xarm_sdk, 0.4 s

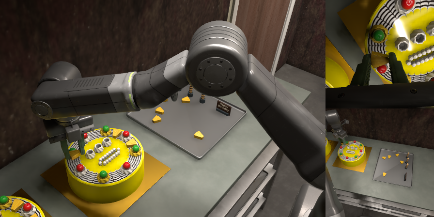R 715 184 126, -1 0 -100, -52 -86 0, 28. Base. Camera 206 617 813, 38 -67 -64, -85 -52 3
arm.set_servo_cartesian([715.3, 184.2, 126.2, 179.8, 0.4, -31.0])
arm.set_gripper_position(220)
base.move(0.0, 0.0, 0.0)

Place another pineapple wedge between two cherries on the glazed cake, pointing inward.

arm.set_servo_cartesian([715.8, 185.1, 124.2, 180.0, 0.3, -31.0])
arm.set_gripper_position(217)
